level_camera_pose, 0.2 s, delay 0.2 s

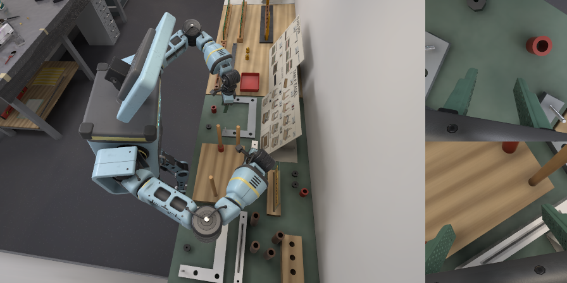R 49 951 454, -32 87 38, 47 -20 86, 109. L -26 980 822, -20 98 -3, -13 0 99, 47. Base. Camera 1084, -8 85 52, 100 9 0
R512738363468587538547480586109 L493745456480598497487500599047 B500500500

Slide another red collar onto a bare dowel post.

R512737364468587538547480586109 L489748470456586472446500584047
